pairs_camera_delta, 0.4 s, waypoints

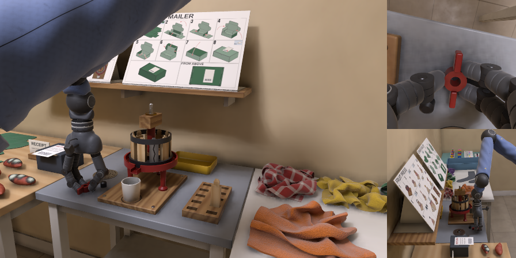R -333 174 800, -3 97 23, -98 -7 17, 16, tips 0 -18 175, 15 20 177, -15 20 178. Base. Camera 395, 3 -97 -24

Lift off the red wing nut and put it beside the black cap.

position x=+0 y=+0 z=+0 rotation rx=+0.1 ry=-0.1 rz=+0.0 grip=+8 thumb thumb_x=+0 thumb_y=-5 thumb_z=+0 index index_x=+0 index_y=+5 index_z=+0 middle middle_x=+0 middle_y=+5 middle_z=+0 | base forward=+0 left=+1 turn_left=+0.0
